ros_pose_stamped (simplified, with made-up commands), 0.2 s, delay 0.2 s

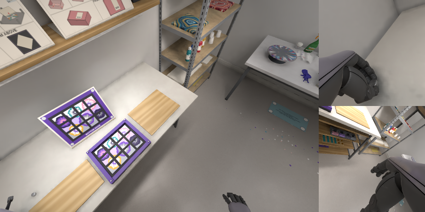R 213 -319 182, 0 -16 -99, 98 18 -3, 96, tips 15 -12 123, 26 105 124, 5 106 125, -16 106 122, -40 102 103. L -63 777 16, 1 6 -100, 51 -86 -5, 12, tips 15 -35 123, 22 -63 125, 5 -61 124, -11 -40 63, -27 -38 56. Base. Camera 228 14 956, 52 11 -85, 21 -98 0
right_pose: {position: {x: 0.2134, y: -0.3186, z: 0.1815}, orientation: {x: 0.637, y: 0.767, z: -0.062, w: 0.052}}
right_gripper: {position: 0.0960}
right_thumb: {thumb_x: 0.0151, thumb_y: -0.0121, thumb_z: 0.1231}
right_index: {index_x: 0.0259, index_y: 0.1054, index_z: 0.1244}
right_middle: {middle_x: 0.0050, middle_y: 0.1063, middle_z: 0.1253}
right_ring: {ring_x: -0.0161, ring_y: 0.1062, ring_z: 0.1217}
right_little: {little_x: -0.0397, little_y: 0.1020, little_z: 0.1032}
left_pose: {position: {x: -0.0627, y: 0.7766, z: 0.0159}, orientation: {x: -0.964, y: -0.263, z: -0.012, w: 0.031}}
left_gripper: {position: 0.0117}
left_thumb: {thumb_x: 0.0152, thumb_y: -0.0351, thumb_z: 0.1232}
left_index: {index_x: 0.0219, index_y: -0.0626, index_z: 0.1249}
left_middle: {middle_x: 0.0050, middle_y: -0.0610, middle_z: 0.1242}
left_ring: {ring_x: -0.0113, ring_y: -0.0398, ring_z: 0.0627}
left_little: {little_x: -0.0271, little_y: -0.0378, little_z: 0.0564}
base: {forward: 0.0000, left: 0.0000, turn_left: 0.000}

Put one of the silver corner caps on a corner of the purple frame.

right_thumb: {thumb_x: 0.0150, thumb_y: -0.0120, thumb_z: 0.1231}
right_ring: {ring_x: -0.0161, ring_y: 0.1062, ring_z: 0.1218}
left_pose: {position: {x: -0.0626, y: 0.7765, z: 0.0190}, orientation: {x: -0.964, y: -0.263, z: -0.012, w: 0.031}}
left_gripper: {position: 0.0000}
left_thumb: {thumb_x: 0.0162, thumb_y: -0.0451, thumb_z: 0.1202}
left_index: {index_x: 0.0209, index_y: -0.0556, index_z: 0.1229}
left_middle: {middle_x: 0.0050, middle_y: -0.0560, middle_z: 0.1222}
left_ring: {ring_x: -0.0114, ring_y: -0.0408, ring_z: 0.0578}
left_little: {little_x: -0.0272, little_y: -0.0388, little_z: 0.0532}
base: {forward: 0.0001, left: -0.0002, turn_left: 0.000}
